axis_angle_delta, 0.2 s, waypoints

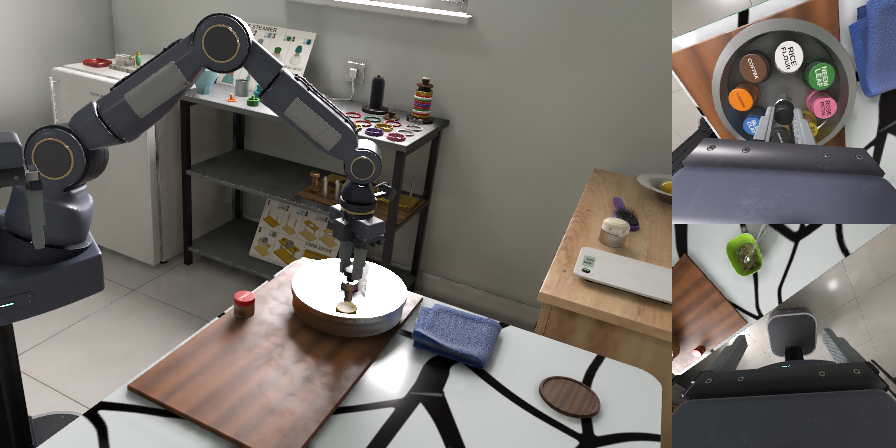R 444 44 328, 0 0 -100, 0 -100 0, 110. L 319 653 95, 0 0 -100, 99 14 0, 26. Base. Camera 1133 45 655, -75 52 -42, 53 84 9

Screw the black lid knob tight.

right position: 0.0 0.0 0.0; rotation: 0.50 -0.86 0.11 0.1
left position: 0.0 0.0 0.0; rotation: 0.01 0.04 -1.00 1.6; gripper: 6.0
base: 0.0 0.0 0.0
